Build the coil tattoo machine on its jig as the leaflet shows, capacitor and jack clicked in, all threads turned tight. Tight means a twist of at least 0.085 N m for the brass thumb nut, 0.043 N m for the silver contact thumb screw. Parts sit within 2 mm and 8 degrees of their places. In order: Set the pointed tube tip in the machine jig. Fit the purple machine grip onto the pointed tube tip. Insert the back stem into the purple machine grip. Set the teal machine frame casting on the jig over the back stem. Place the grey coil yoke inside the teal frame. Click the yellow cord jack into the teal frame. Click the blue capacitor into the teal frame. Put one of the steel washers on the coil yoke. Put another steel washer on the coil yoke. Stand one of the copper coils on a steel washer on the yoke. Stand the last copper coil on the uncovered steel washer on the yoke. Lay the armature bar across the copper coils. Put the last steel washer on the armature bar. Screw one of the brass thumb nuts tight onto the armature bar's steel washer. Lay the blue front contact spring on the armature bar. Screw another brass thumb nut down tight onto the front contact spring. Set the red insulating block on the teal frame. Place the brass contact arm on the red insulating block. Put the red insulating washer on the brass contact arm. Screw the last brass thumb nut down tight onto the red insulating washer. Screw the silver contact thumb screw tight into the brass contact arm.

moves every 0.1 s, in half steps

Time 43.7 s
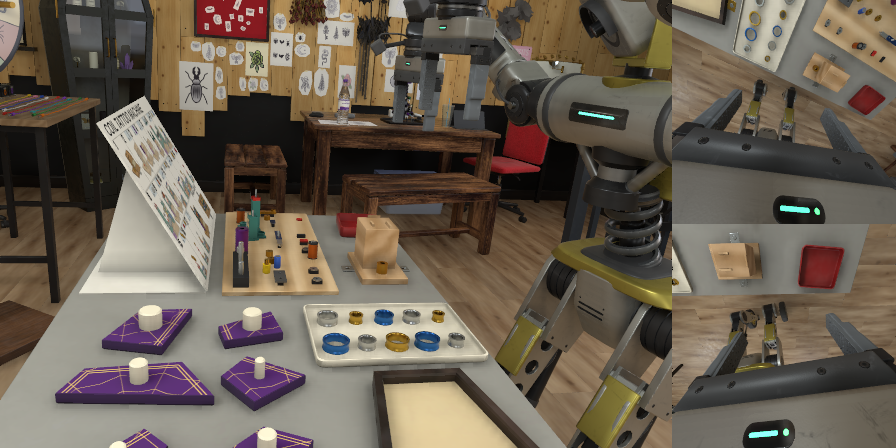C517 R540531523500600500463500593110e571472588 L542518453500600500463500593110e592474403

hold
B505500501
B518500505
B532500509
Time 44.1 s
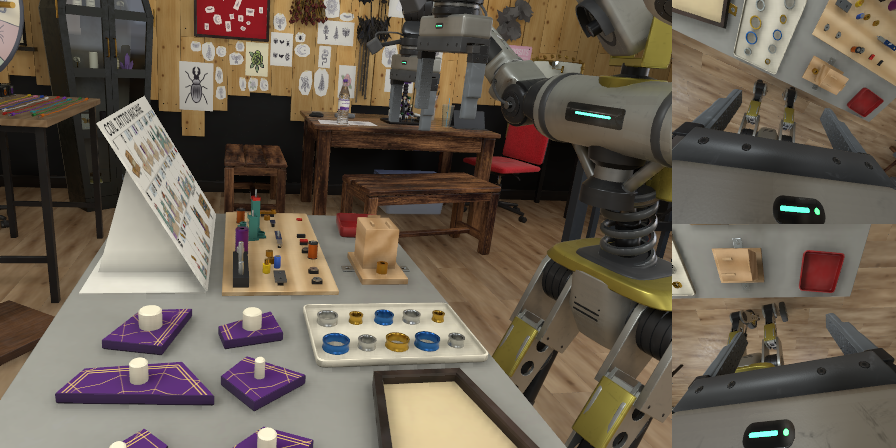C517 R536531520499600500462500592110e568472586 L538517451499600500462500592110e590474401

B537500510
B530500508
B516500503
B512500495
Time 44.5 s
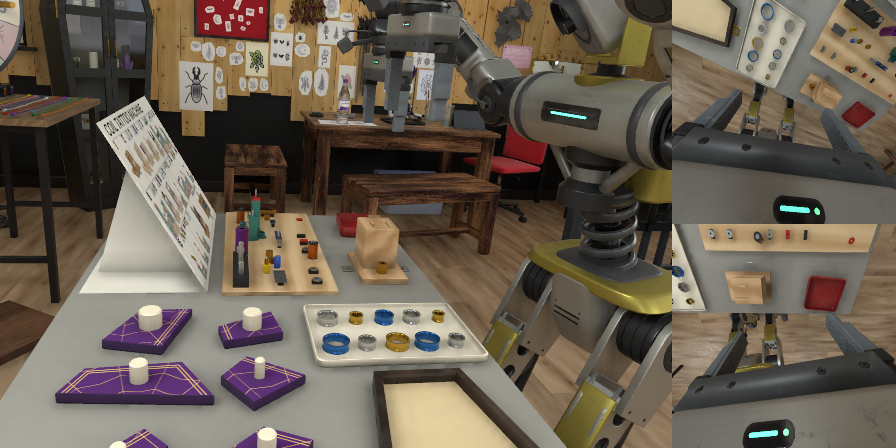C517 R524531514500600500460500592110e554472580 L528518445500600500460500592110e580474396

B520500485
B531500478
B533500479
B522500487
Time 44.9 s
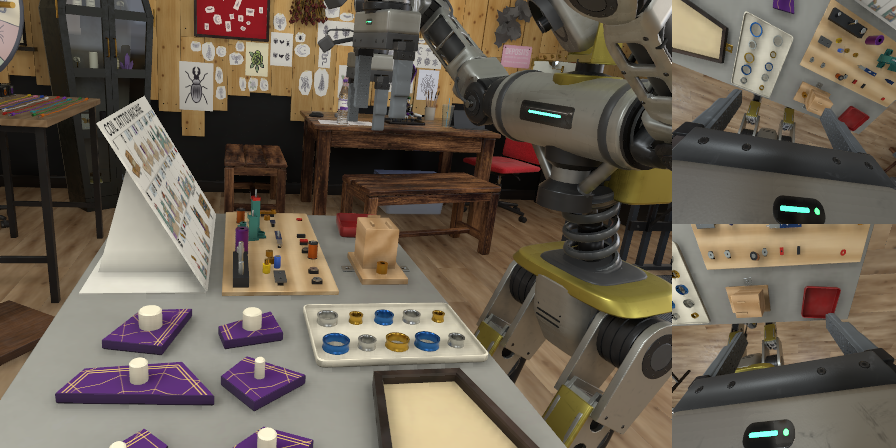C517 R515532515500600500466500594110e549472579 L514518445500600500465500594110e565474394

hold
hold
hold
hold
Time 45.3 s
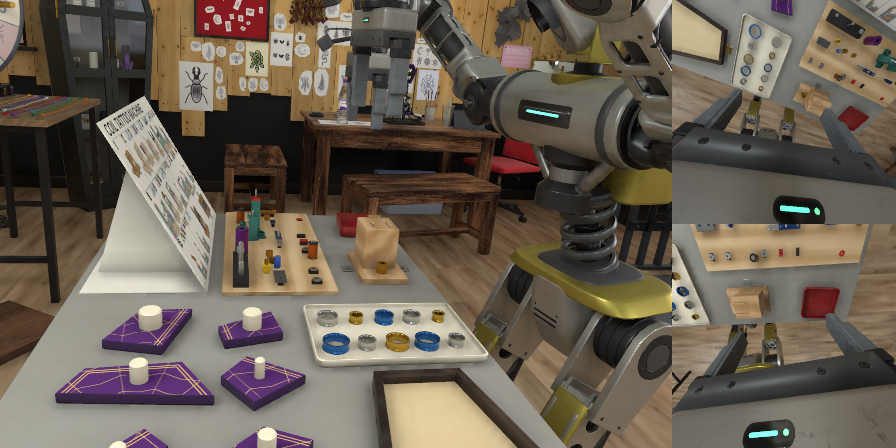C517 R515531515500600500466500594110e548472579 L514518446500600500466500594110e563474393

hold
hold
hold
hold
L514500482
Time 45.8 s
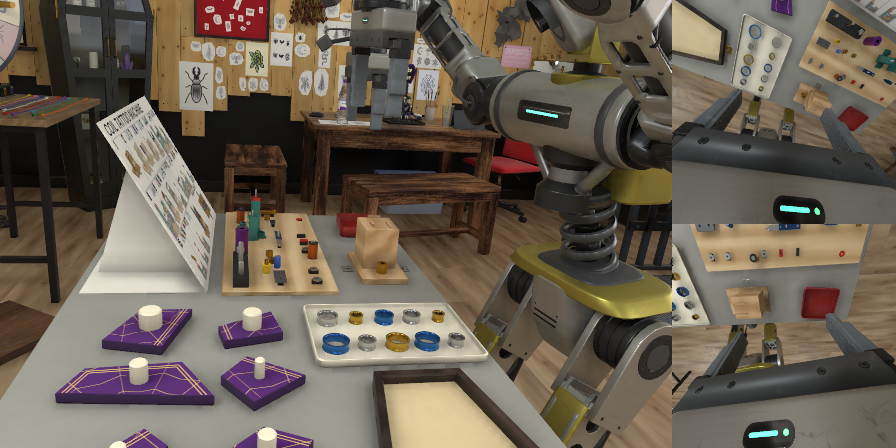C517 R515531515500600500466500594110e548472579 L514518446500600500466500594110e563474393

L529500460
L546498437
L556500424
L561500417e566506424
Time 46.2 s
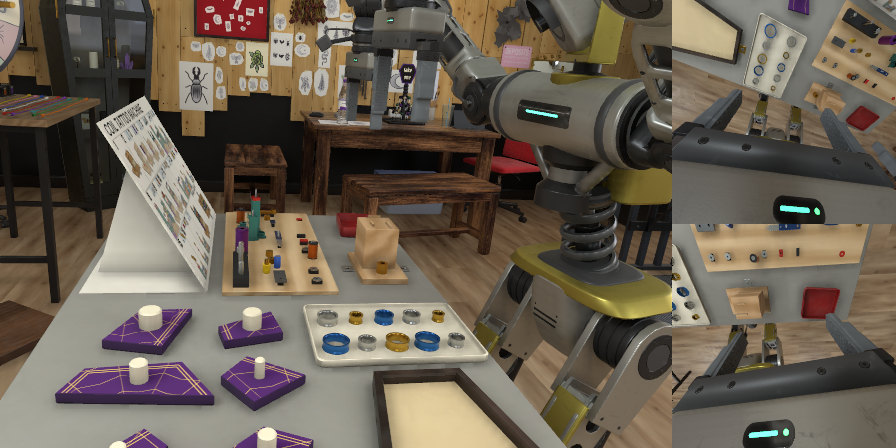C517 R515531515500600500466500594110e548472579 L523518434500600500466500594110e571475381

L561500415
L561500417
L561500417
L561500415
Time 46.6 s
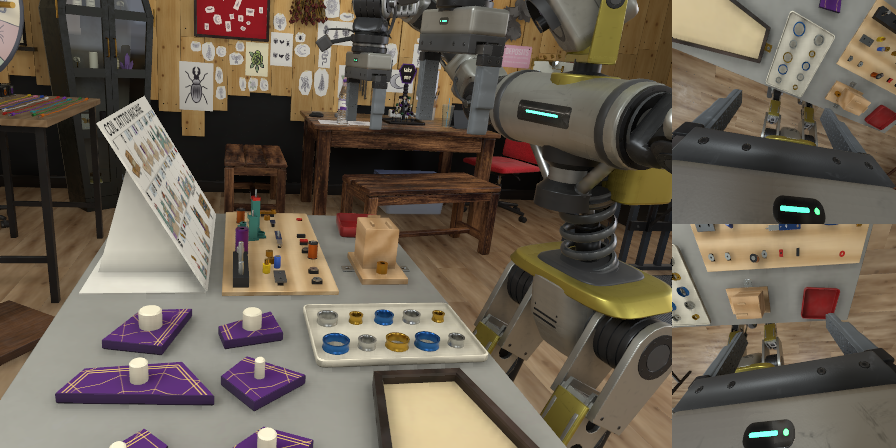C517 R515531515500600500466500594110e548472579 L537518415499600500466500594110e587479366

L561500415e580528451
L561498417
L558498423
L544500439
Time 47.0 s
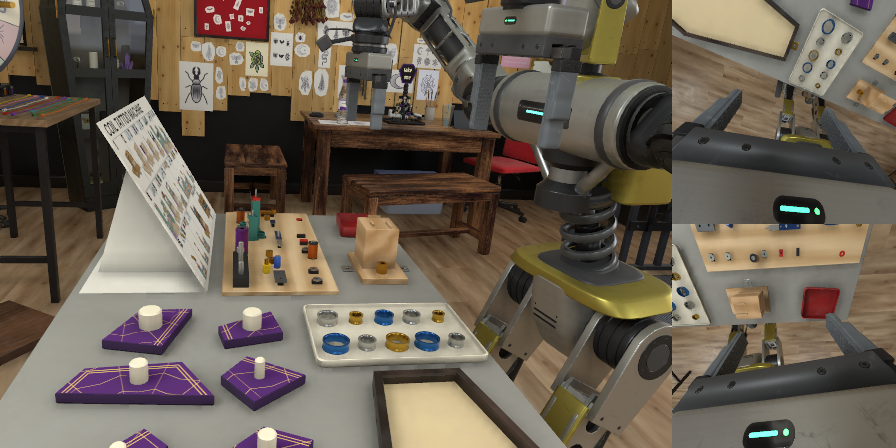C517 R515531515500600500466500594110e548472579 L548518400499600500466499594110e604486356

L529500460
L513500480
hold
hold
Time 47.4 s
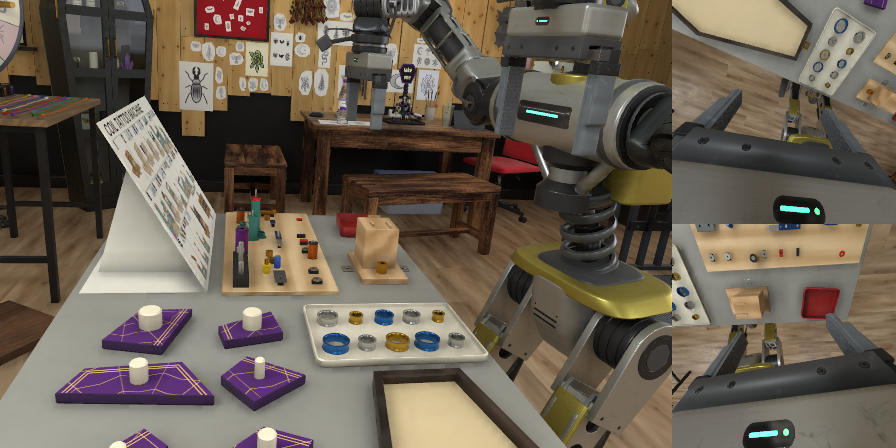C517 R515531515500600500466500594110e548472579 L554518392500600500466500594110e609490354

hold
L500500500
R498498502498502500500
R495498507496508501500
R489496510492512501500
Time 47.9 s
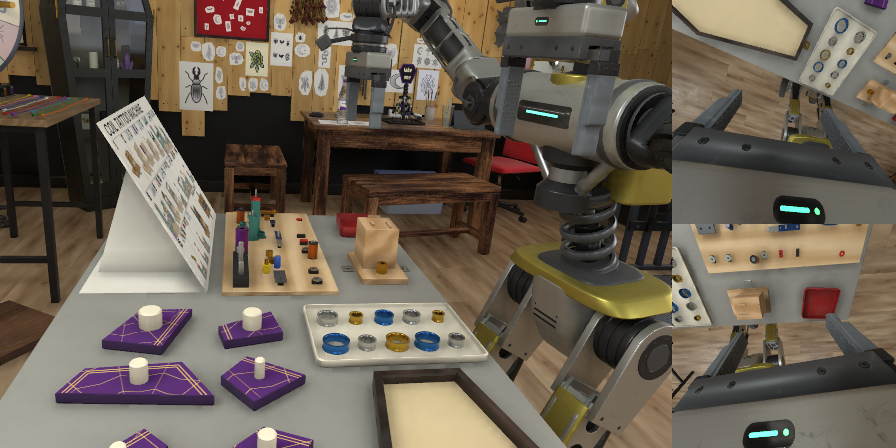C517 R514531516500600498468501595110e548473580 L554518392500600500466500594110e609489354

R486494514490516501500
R482494519488520500500e515522524
R479494521484526500500e518528528
R477496521480528499500e517538532
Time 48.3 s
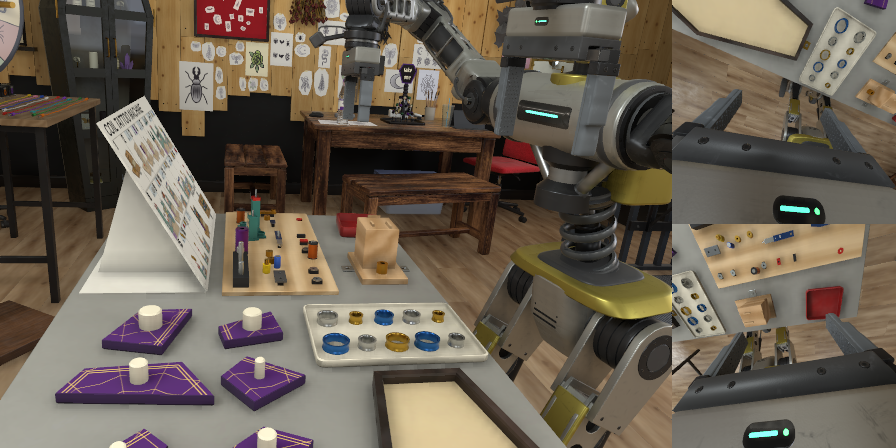C517 R511530519499599489483511598110e551479586 L554518392500600500466500594110e609489354

R475498524477530497500e515548534
R475500524477532495500e511558535
R473504522475532493500e509566533
R472510516473532492500e504570528
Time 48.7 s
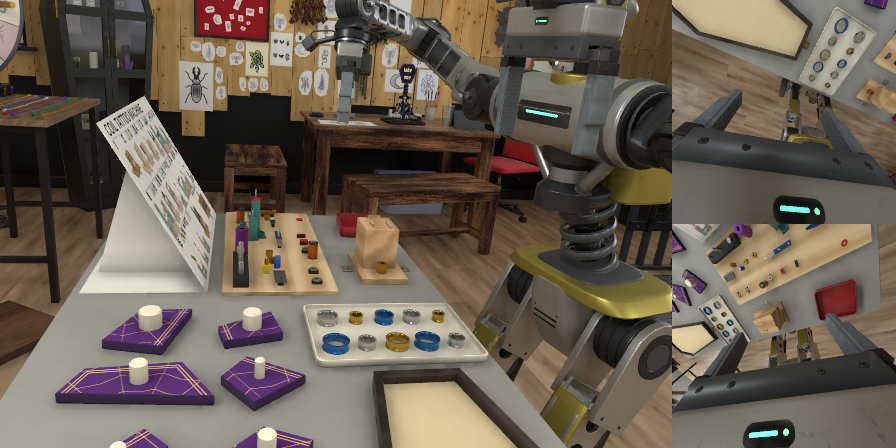C517 R505530524497596471506529596110e554491593 L554518392500600500466500594110e609489354

R471516508470532488500e497578523
R472520500470528484500
R470524488469524482500e477588507
R470524474471522480500e469590496
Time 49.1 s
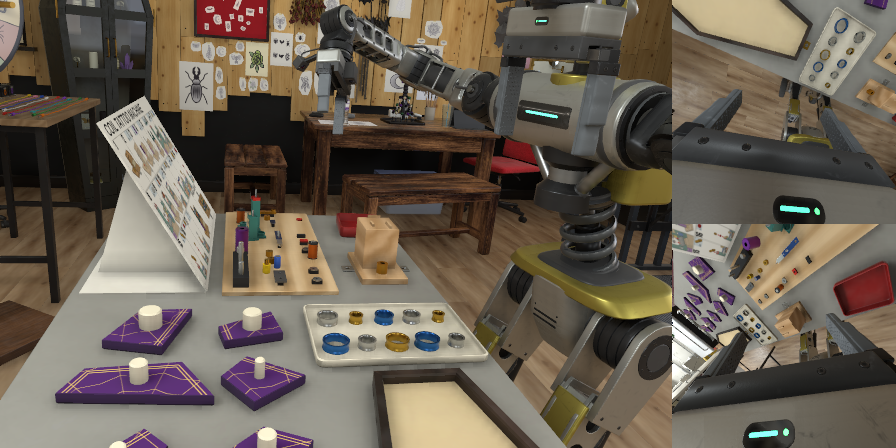C517 R500533525499588453527545585110e551509596 L554518392500600500466500594110e609489354

R472526457473516478500e456584486
R474526443475510477500e448574473
R477520424479506477500e438566460
R482518412485502476500e430560447
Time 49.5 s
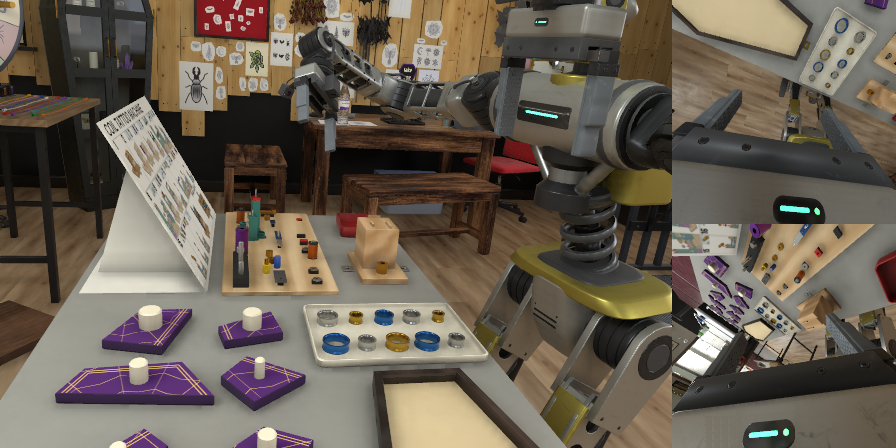C517 R493539512509575435546555570110e540526590 L554518392500600500466500594110e609490354

R487514403491500475500e425542436
R491514402500504470500e426522431
R493514408513510464500e430506429
R496516412523516464500e433490426
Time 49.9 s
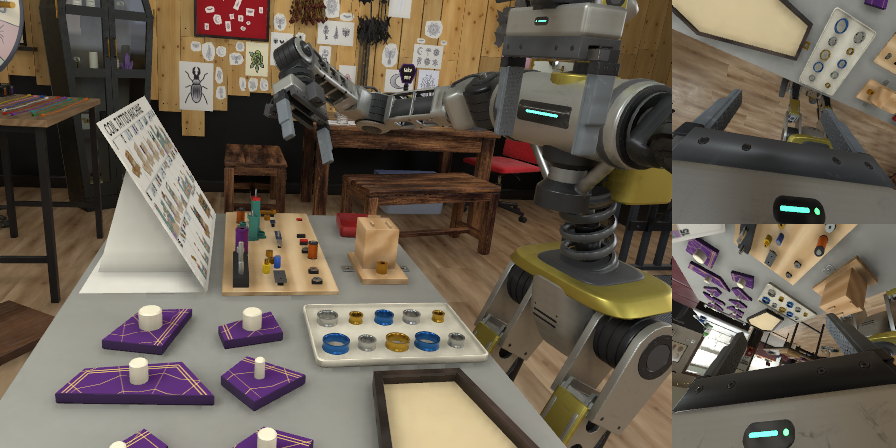C517 R491542491524572434560542568110e524532575 L554518392500600500466500594110e609489354

R498514415530518470500e439478426
R501512421533520475500e445470425
R502510429538520481500e451456424
R499508437541522486500e460448427
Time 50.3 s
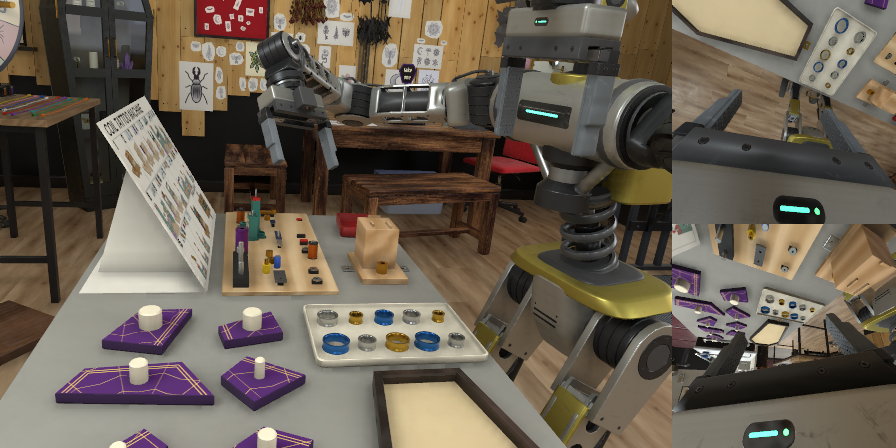C517 R491545476530579447574516566110e511525559 L554518392500600500466500594110e609489354

R497504446542524494500e468444428 Le500500500
R496502454540526500500e477442433 Le500500500
R493498465539528505500e483442436
R488496473536528509500e490442441
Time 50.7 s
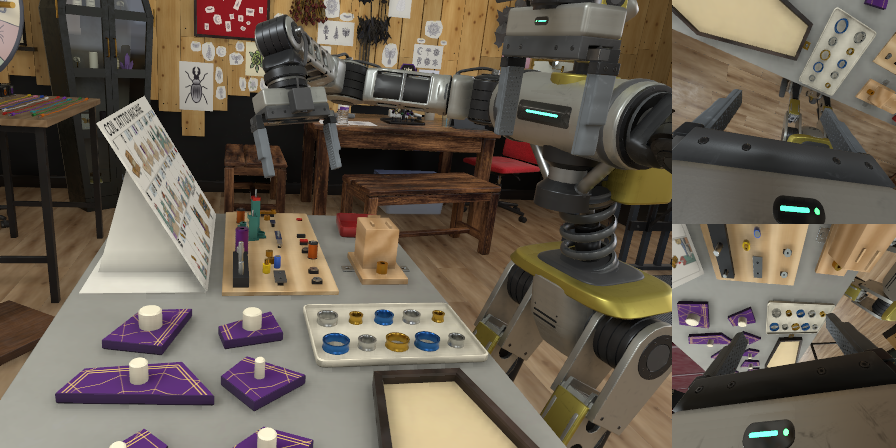C517 R490546465526591469585494553110e506512543 L554518392500600500466500594110e609489354

R485494480532526514500e497442450
R484490486528526514500e502446457
R483488490524524515500e505452461
R483488494520522515500e506458467
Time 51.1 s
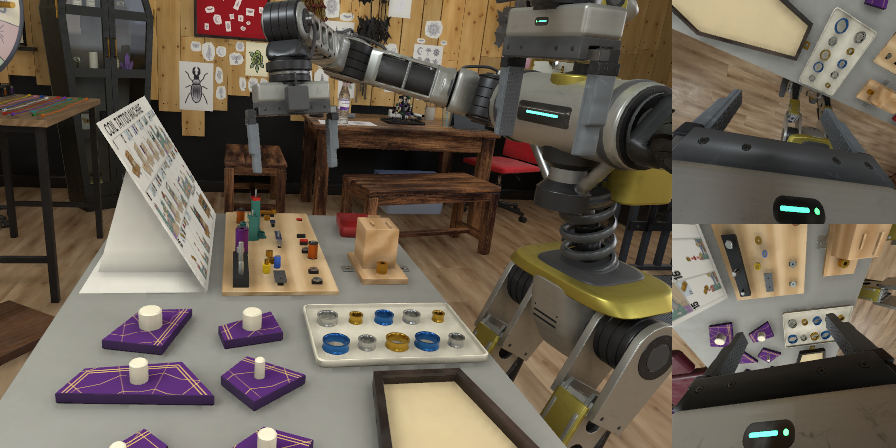C517 R487544461512598487594492533110e506501533 L554518392500600500466500594110e609490354

R485488496516518514500e506464473
R488488498514516512500e507472479
R490492499509512509500e506482485
R494494501505506505500e503488492
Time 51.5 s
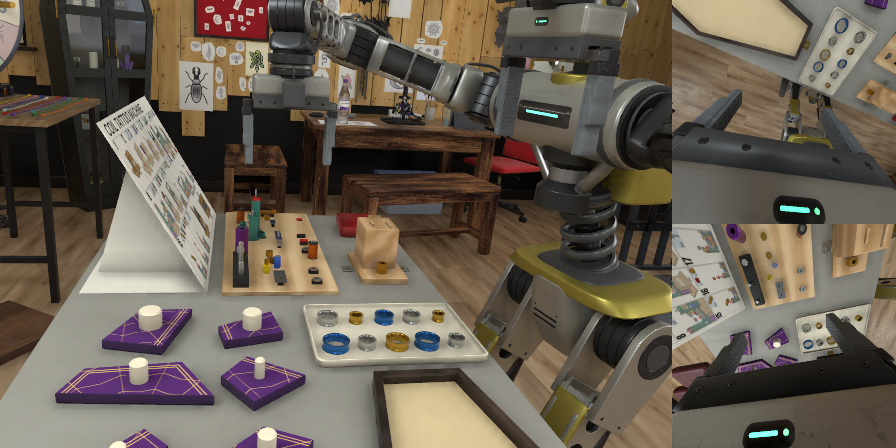C517 R484541460501600499598499518110e507495528 L554518392500600500466500594110e609490354

R498498500502502502500
hold
hold
R500500500
hold
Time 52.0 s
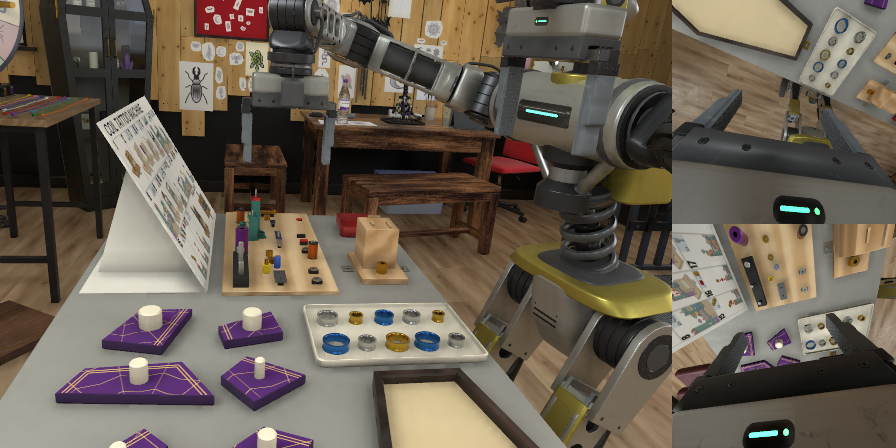C517 R484541460500600500598500517110e507494528 L554518392500600500466500594110e609489354

R490504499
R477512497500500500460
R463534495500500500460
R451560493500500500460
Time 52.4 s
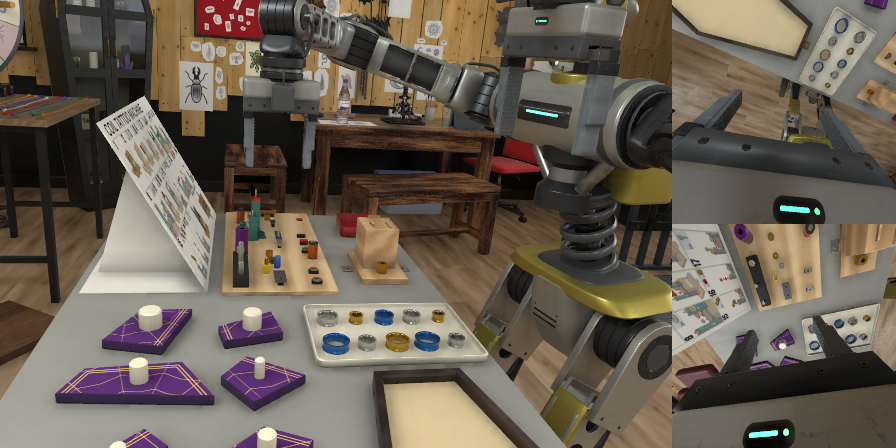C517 R479544459500600500598500517070e507496526 L554518392500600500466500594110e609489354

R447578493500500500460
R453586492500500502465
R463586495
R475586495
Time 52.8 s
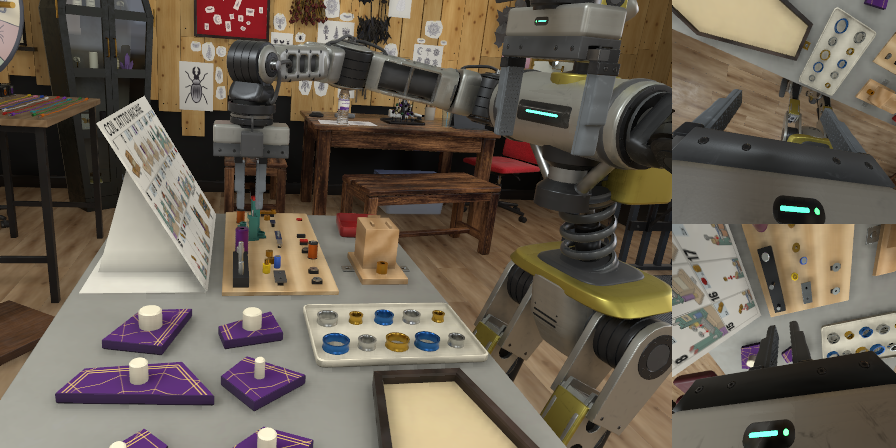C517 R469562458500600500598500517017e505506520 L554518392500600500466500594110e609489354

R486576498498500500500
R494558499
R498538500
R498522500
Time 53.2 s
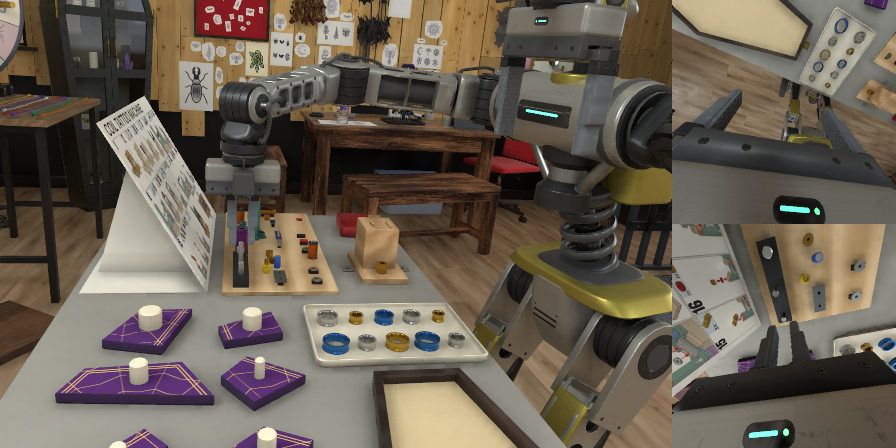C517 R467575458500600500598500517017e504512519 L554518392500600500466500594110e609489354

R500514500
R500508500
R500504500
hold
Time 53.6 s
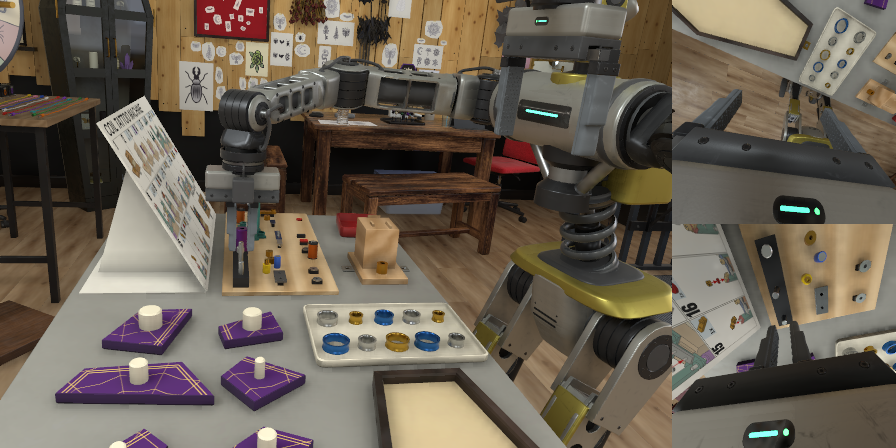C517 R467578458500600500598500517017e504513519 L554518392500600500466500594110e609489354

hold
R500512500
R500526500
R500530500
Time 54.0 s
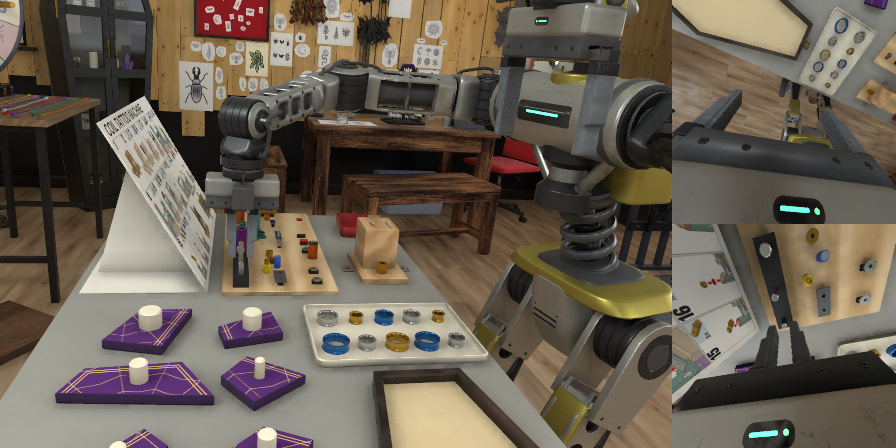C517 R467581458500600500598500517017e504515519 L554518392500600500466500594110e609489354

R500526500
R500524500
R500522500
R500514500
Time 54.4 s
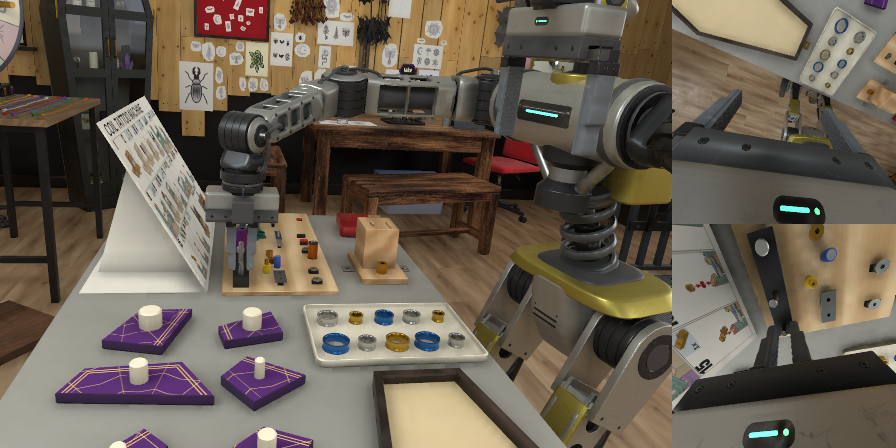C517 R467586458500600500598500517017e504518518 L554518392500600500466500594110e609489354

hold
hold
R500498500500500500483
hold
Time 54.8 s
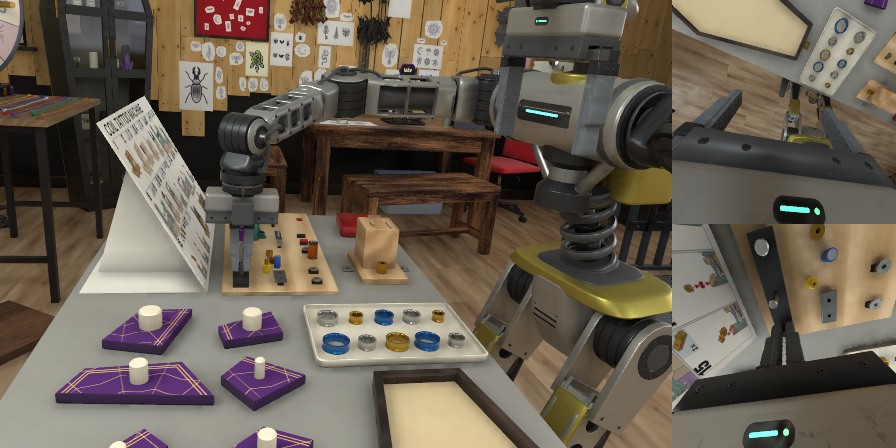C517 R467586458500600500598500517006e504518518 L554518392500600500466500594110e609489354

hold
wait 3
R500482500
R502462502
R515444506
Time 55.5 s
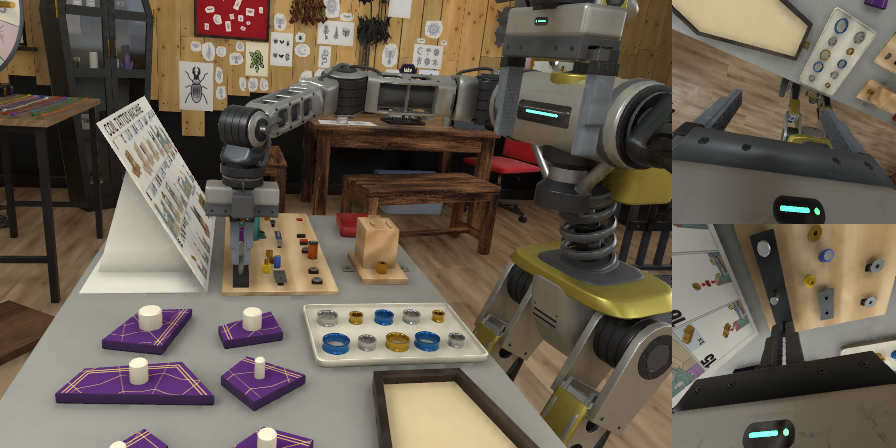C517 R467582458500600500598500517006e504516519 L554518392500600500466500594110e609489354

R534442511
R563456520
R587478528e503468562
R597488533e504476560
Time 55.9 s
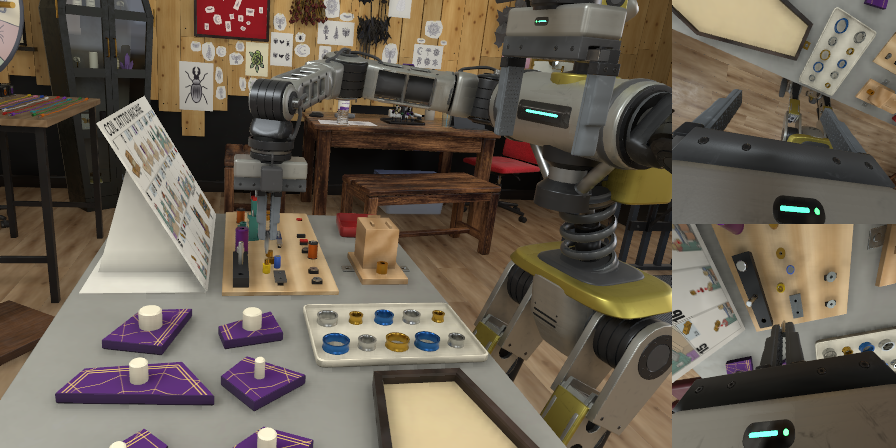C517 R479573462499600499598501517006e504509530 L554518392500600500466500594110e609489354

R601490532e507480553
R601492532e509484547
R602492534502502498500e508490541
R599490533e507492535
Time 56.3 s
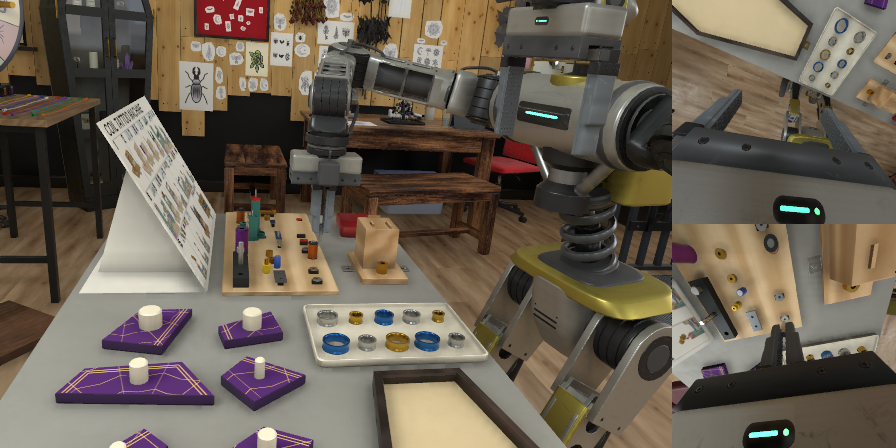C517 R501571469499600500599501517006e506505541 L554518392500600500466500594110e609490354

R599494533e508488527
R599500533
R593510532
R567528521
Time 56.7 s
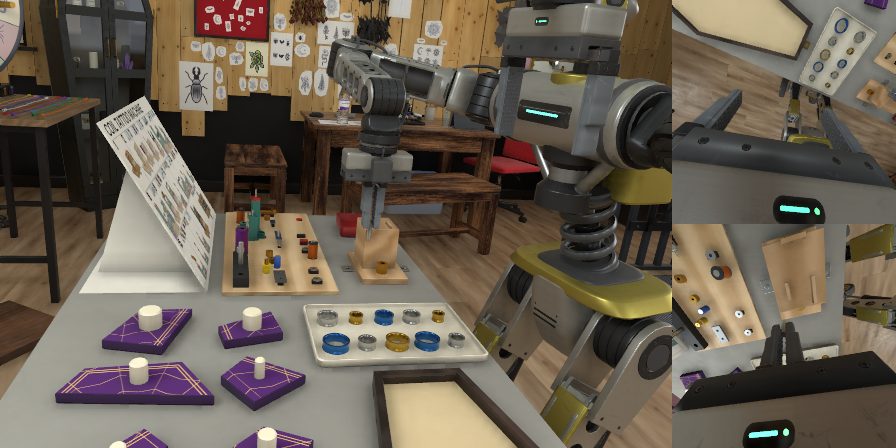C517 R522570476499600500599501517006e507504546 L554518392500600500466500594110e609489354

R540542511
R517538504
R504526501
R500514500
